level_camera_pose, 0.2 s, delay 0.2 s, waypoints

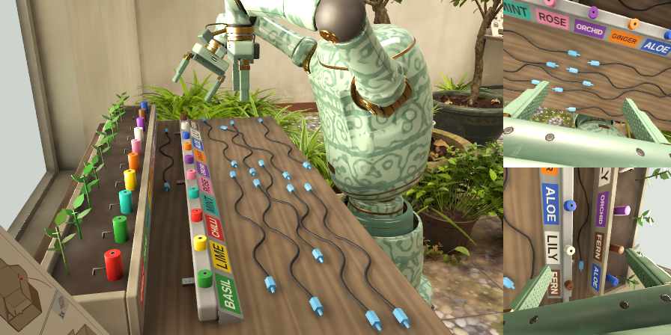R -176 275 1323, -53 83 -20, -72 -56 -41, 110. L -26 228 1072, 1 100 0, -18 0 98, 110. Base. Camera 437, 0 37 93, 100 -1 0
R456569581447583480428444459110 L494557518501600500482500598110 B500500500

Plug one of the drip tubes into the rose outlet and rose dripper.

R467576596469593519406473477110 L493557518500600500482500598110
